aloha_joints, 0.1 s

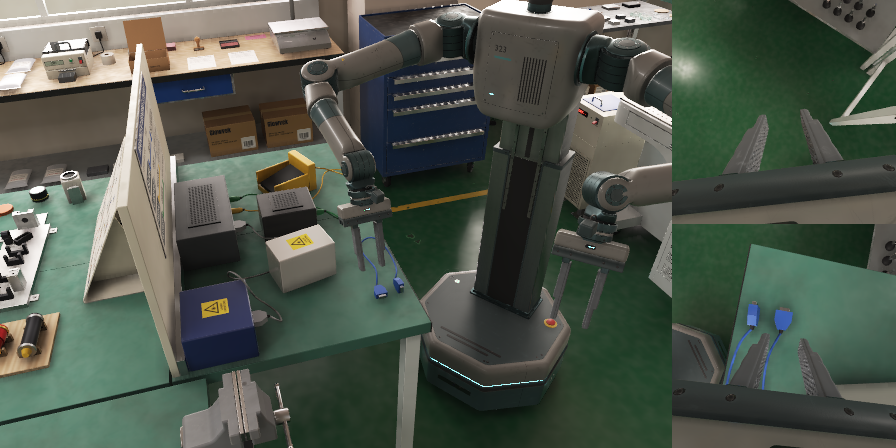R joints 81 33 -102 93 -101 54 6, 668 -99 70, 18 29 -94, 84 -54 0, 43. L joints 81 61 -89 108 -119 71 62, 665 392 171, 42 7 -91, 17 -99 0, 49. Torso joints 810. Base. Camera 1544 544 968, -62 -53 -58, -63 77 -4
[1.407, 1.062, -1.561, 1.890, -2.080, 1.248, 1.083, 0.38, 1.407, 0.572, -1.780, 1.627, -1.769, 0.940, 0.110, 0.34, 0.810, 0.000, 0.000, 0.000]

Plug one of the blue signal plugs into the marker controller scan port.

[1.406, 1.062, -1.561, 1.889, -2.080, 1.247, 1.082, 0.38, 1.380, 0.508, -1.782, 1.563, -1.798, 0.926, 0.140, 0.34, 0.810, 0.000, 0.000, 0.000]
